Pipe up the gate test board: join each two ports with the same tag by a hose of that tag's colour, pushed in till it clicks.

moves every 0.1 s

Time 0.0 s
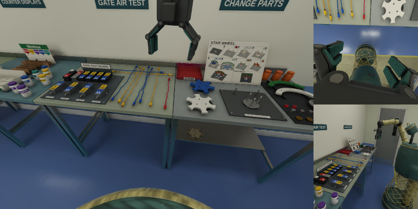C541 R512533350500600500592500461112e594462263 E523541

hold
B500500502
B500500508
B500500515
B500500523
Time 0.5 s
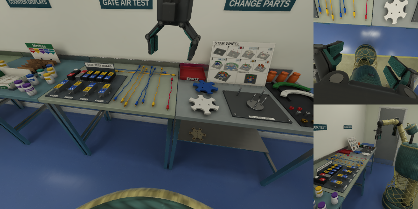C541 R512533350500600500592500461112e594462263 E523541

R499500500 B500500531
B500500538
R498500500 B500500545
B500500551
B500500557
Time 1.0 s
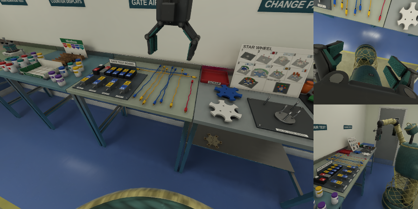C541 R512533350500600500592500461112e595462261 E523541

B500500562
B500500567
B500500571
B500500574
R499500500 B500500577
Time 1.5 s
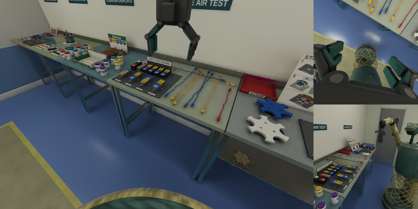C541 R512533350500600500592500461112e595462260 E523541

B500500580
B500500582
R499500500 B500500582
B500500582
B500500582
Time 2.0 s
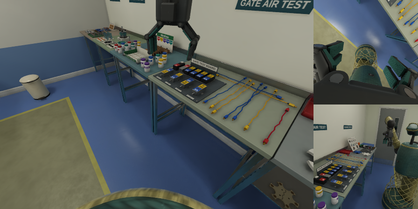C541 R511533350500600500592500461112e595462260 E523541

B500500580
B500500578
B500500575
B500500571
B500500567
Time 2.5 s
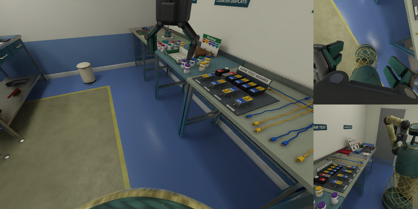C541 R511533350500600500592500461112e595462261 E523541

B500500562
B500500557
B500500551
R501500500 B500500545
B500500538
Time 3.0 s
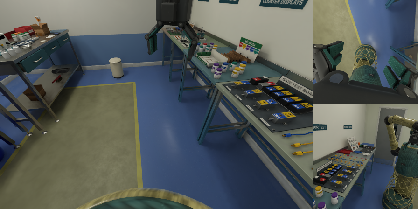C541 R512533350500600500592500461112e594462262 E523541

B500500531
B500500524
B500500516
R501499499 B500500508
B502500502
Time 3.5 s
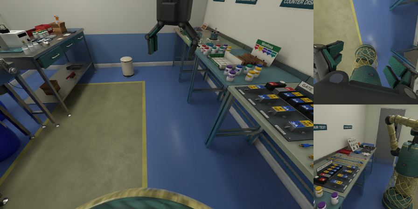C541 R512533350500600500592500461112e594462263 E523541

B510500500
B520500500
R501502504 B530500500
B539500499
B547500499
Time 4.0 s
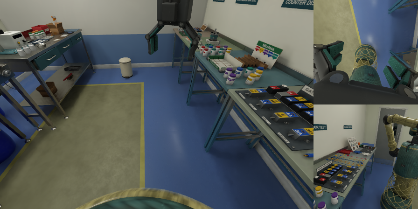C541 R512533350500600500592500461112e593462261 E523541

B554500499
B560500499
B564500500
B566500500
B566500499
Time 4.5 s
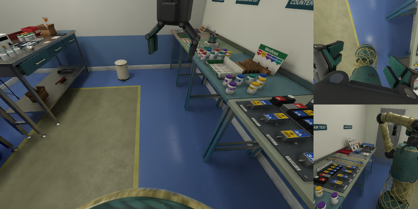C541 R512533350500600500592500461112e593462260 E523541

B565500499
B562500500
B557500500
B551500500
B543500500
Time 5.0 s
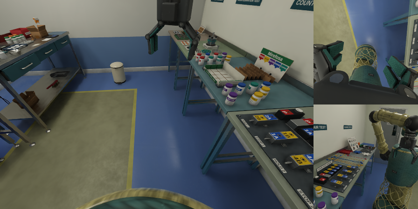C541 R512533350500600500592500461112e593462261 E523541

B534500500
B525500500
B514500500
B505500497
B500500489
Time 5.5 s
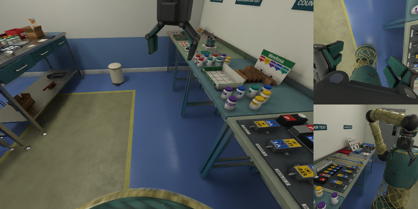C541 R512533350500600500592500461112e594462264 E523541

B499500475
B500500460
R502500500 B500500448
R502500499 B499500439
B499500433
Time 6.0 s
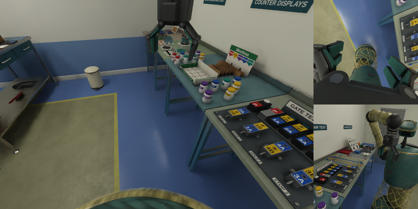C541 R512533350500600500592500461112e593462266 E523541

B500500429
B500500429
B500500432
B500500439
B500500449
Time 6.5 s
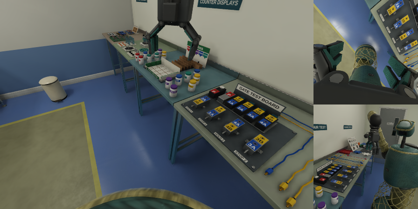C541 R512533350500600500592500461112e593462265 E523541

B500500461
B500500474
B500500488
R498500501
R498500501
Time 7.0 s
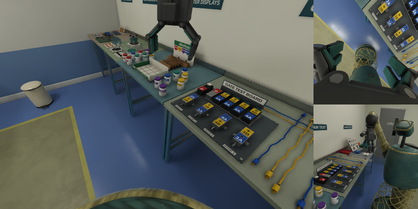C541 R512533350500600500592500461112e594462263 E523541

hold
hold
hold
hold
hold
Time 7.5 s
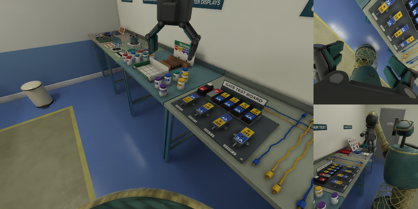C541 R512533350500600500592500461112e594462263 E523541

R500497500
R500491500e500492500
R499485500e500484500
R499480500e500479500
R500476499e500478499
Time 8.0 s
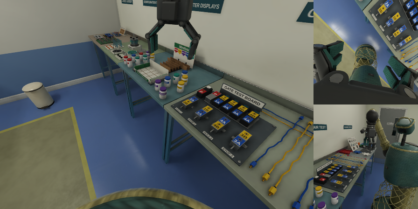C541 R512532350500600500592500461112e594463263 E523541

R500474500e500478499
R500477500e499479500
R499480500e500480500
R499480500e500480500
R500480500e500480500
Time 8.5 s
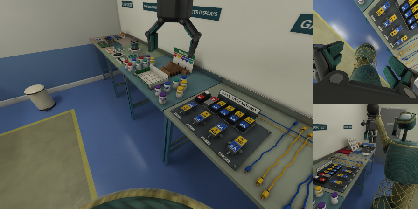C541 R512531350500600500592500461112e594463263 E523541

R500480500e500480500
R500480500e500480500
R500481500e500480500
R500480500e500480500
R499480500e500480500
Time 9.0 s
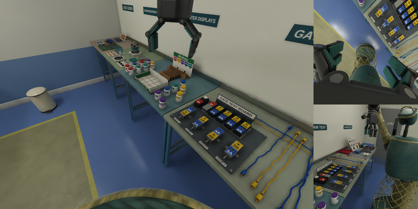C541 R512531350500600500592500461112e594463263 E523541

R499480500e500480500
R500481500e500480500
R500484500e501481501
R500490500e501485502
R500496500
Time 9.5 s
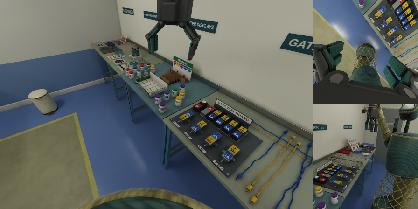C541 R512533350500600500592500461112e594463263 E523541

hold
hold
hold
hold
E497500
E481502
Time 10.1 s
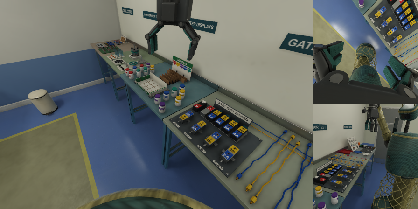C541 R512533350500600500592500461112e594462263 E523541

E451505
E417508
E388511
E371512
E368513
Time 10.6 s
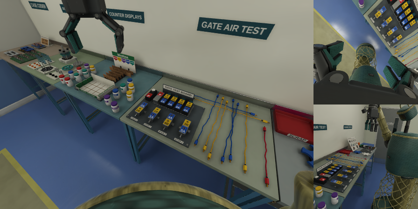C543 R458532344500600500600500504112e570461301 E498544

E380512
E405509
E441506
hold
hold
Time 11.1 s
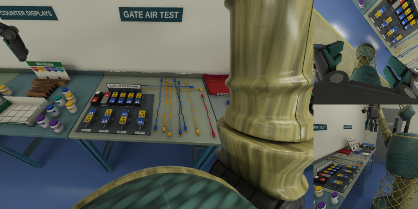C546 R409531312500600500587500550112e528460325 E470546

hold
hold
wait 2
R509504502496502498460
R519509505492504496460
R530515509491505495460
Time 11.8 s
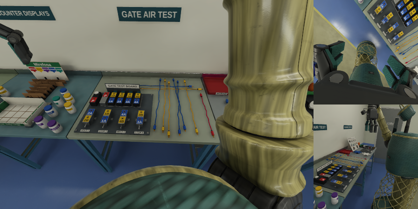C546 R413533312503600494588500548101e531462329 E470546

R538519510491505495460e527512524
R543521510491504495460
R546523511491504496468
R547525511491504496500e539517522
R547524510491504496500e539519522
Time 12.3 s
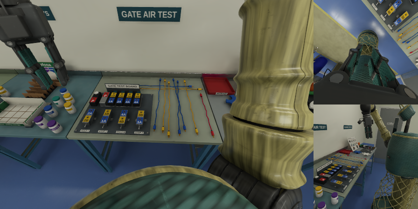C546 R437545318510597477591501540028e549469341 E470546

R546525511492504496500e539519520
R546525511493503496500e539520518
R546525510493503496500e540522516
R545524510492503497500e541524514
R546525511492503497500e542526513
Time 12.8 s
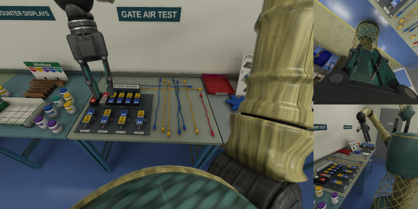C546 R462559324513591462594501534028e572481351 E470546

R546526511493504496500e542527512
R546526511493504497500e542529509
R545525511493503497500e543531507
R545525510493503497500e543533505
R545526510493503497500e543534503
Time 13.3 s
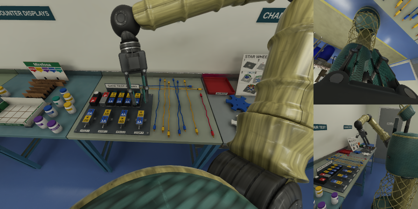C546 R485572329514585449596501528028e597499356 E470546

R545526511493503498500e543536500
R544526511493503498500e543539499
R544527511493503497500e542541497
R544527510493502497500e542543494
R544527510493502498500
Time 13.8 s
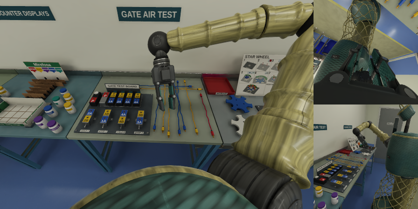C546 R513589335513575435598501521028e621522354 E470546

R544527511493503498500
R544528511493503498500
R544529511494503498500
R543529511494503498500
R543529510493503498500
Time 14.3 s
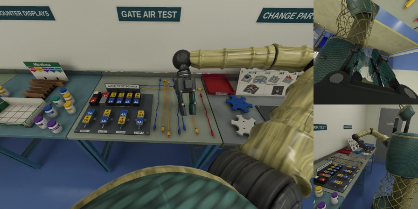C546 R537605341510565425599501514028e643550344 E470546

R543530510493503498500
R540529510493502498500
R528520507495501498500
R514510504498500499500
R507505502499500499500
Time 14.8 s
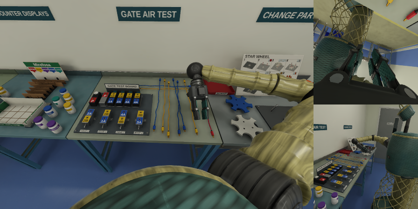C546 R554617344508556417600501510028e653576333 E470546

R505504501499500499500
R505505501499500499500
R506505501499500499500e503507495
R507506502499501500500e504504494
R508506502499501500500e504502494
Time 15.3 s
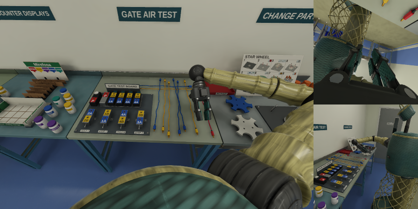C546 R558620346507554416600500509028e656580330 E470546

R509506502e503499496
R507505502498500500500e503496497
R506505501e502496498
R506506501499501499500e502496498
R507507501498501499500e502498497
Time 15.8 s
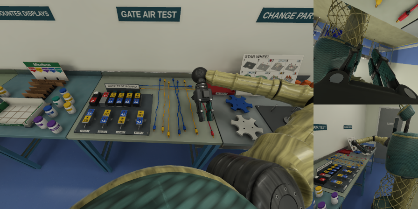C546 R563624347506551414600500507028e657579328 E470546

R508507501e503497497
R509507502499501500500e503496497
R509508501498501500500e502496498
R508507501498501500500e502497498
R507507502498501500500e501497499
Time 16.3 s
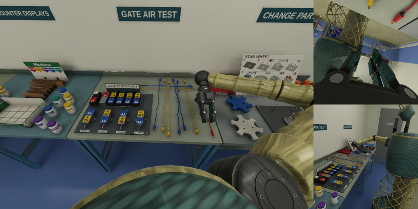C546 R567628347505548412600500506028e658577326 E470546

R508507502e502497498
R509507501498500500500e501498499
R512512502497501500500e502498498
R517519504496502499500e502497498
R520522504495502499500e501495499
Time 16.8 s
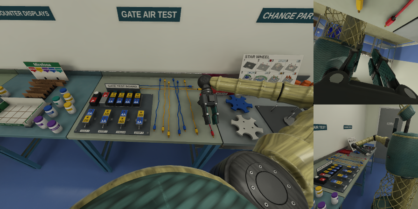C546 R574635349503543410600500503028e659576325 E470546

R520524504494503500500e500497502
R519528504493503500500
R516528504493503500500
R509521502495502500500
R504513500497501500500
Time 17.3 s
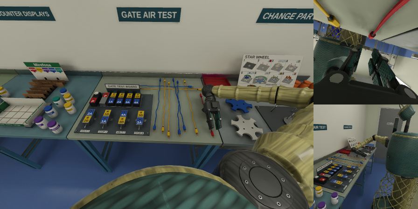C546 R584649351498531405600500498028e657576327 E470546

R500505500
hold
hold
hold
hold
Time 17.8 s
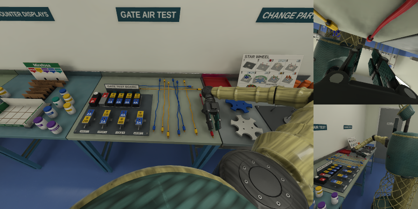C546 R583651351497530405600500497028e655576328 E470546

hold
hold
R498499498
R498499498
hold
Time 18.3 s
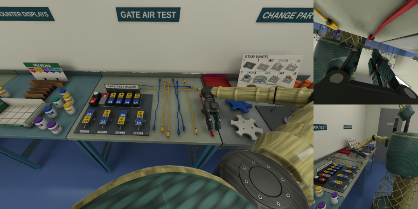C546 R582650351497530405600500497028e656576328 E470546

hold
hold
R500509500499501500500
R500518500498501500500
R501518500
